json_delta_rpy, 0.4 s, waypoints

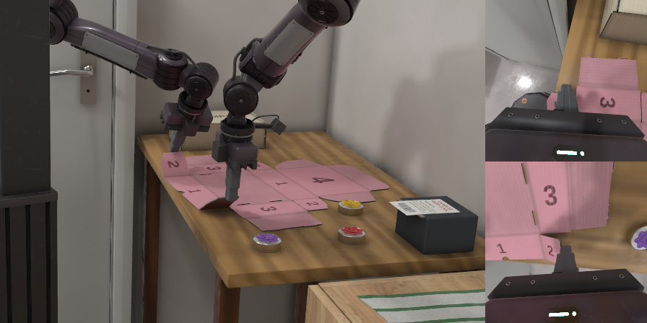R 301 -108 54, 1 7 -100, -16 -99 -7, 0. L 360 234 60, -1 51 -86, 98 -15 -11, 0. Base. Camera -569 -1399 581, 55 79 -28, 83 -55 6

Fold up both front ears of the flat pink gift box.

{"right": {"position": {"x": -2.0, "y": -13.1, "z": -5.6}, "rotation": {"roll": -0.6, "pitch": 0.2, "yaw": 0.0}}, "left": {"position": {"x": 3.6, "y": 15.6, "z": -8.6}, "rotation": {"roll": -12.1, "pitch": 2.2, "yaw": 0.7}}}
